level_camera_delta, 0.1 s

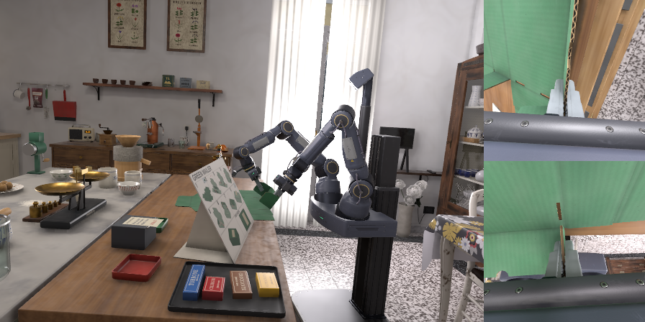R 126 411 1802, 53 85 4, -9 1 100, 2. L 176 429 1641, -56 83 -5, 82 56 8, 2. Base. Camera 463, 1 15 99, 100 -6 0

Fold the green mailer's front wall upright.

R501502501501500499532 L500500500500500499498 B500500500
